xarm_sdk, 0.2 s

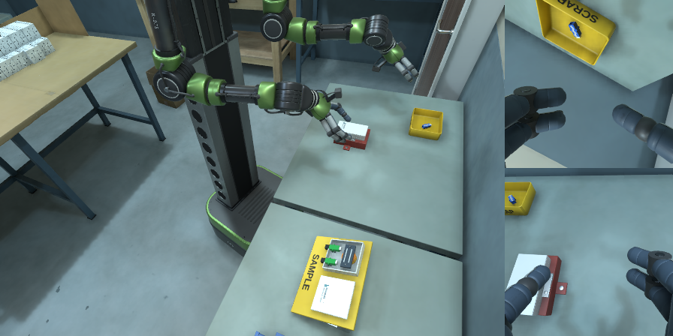R 461 29 154, 67 31 -67, 41 -91 0, 75, tips 0 -47 145, 12 45 146, -12 45 146. L 522 405 149, 76 6 -64, -39 83 -39, 40, tips 0 29 129, 12 -28 131, -12 -28 130. Base. Camera 749 -653 781, -50 45 -74, 75 65 -11
right.set_servo_cartesian([460.9, 28.8, 154.0, -179.8, -47.8, 24.2])
right.set_gripper_position(505)
right.move_thumb(0.0, -47.0, 145.1)
right.move_index(11.5, 45.3, 146.3)
right.move_middle(-11.5, 44.6, 146.0)
left.set_servo_cartesian([522.4, 405.2, 148.6, -148.9, 41.5, -133.0])
left.set_gripper_position(269)
left.move_thumb(0.0, 29.3, 129.2)
left.move_index(11.5, -27.7, 130.8)
left.move_middle(-11.5, -27.6, 130.2)
base.move(0.0, 0.0, 0.0)

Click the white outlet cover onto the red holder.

finish()
